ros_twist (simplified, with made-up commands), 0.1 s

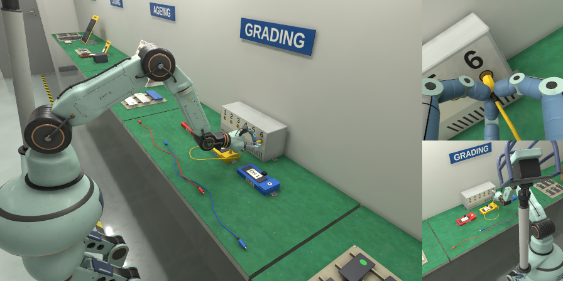R 695 -136 91, 94 -17 -28, -33 -49 -81, 8, tips 0 -12 128, 12 4 131, -11 5 130. Base. Camera -27 -858 686, 48 72 -50, 84 -55 2

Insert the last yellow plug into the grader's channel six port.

twist: {linear: {x: 0.021, y: -0.002, z: 0.002}, angular: {x: 0.00, y: 0.00, z: 0.00}}
gripper: {position: 0.000}
thumb: {thumb_x: 0.000, thumb_y: 0.000, thumb_z: 0.000}
index: {index_x: 0.000, index_y: 0.000, index_z: 0.000}
middle: {middle_x: 0.000, middle_y: 0.000, middle_z: 0.000}
cmd_vel: {linear: {x: 0.000, y: 0.000}, angular: {z: 0.00}}
